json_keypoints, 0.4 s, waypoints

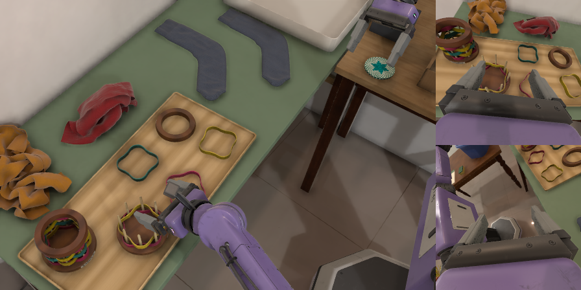R 384 -236 1091, 12 75 -65, 90 -36 -25, 94. L 696 243 925, 81 -21 -55, -25 -97 0, 94. Camera 419 622 1796, 21 -54 -82, -91 -41 4
{"right": {"points": [369.5, -326.3, 1169.0, 332.6, -215.6, 1105.5, 435.4, -256.2, 1077.4]}, "left": {"points": [598.4, 267.4, 990.7, 681.4, 187.3, 924.8, 709.8, 297.7, 925.1]}}

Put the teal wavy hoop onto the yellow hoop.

{"right": {"points": [369.5, -326.2, 1169.1, 332.7, -215.5, 1105.6, 435.4, -256.1, 1077.5]}, "left": {"points": [664.8, 167.1, 990.4, 752.5, 91.0, 925.8, 775.3, 202.7, 925.8]}}
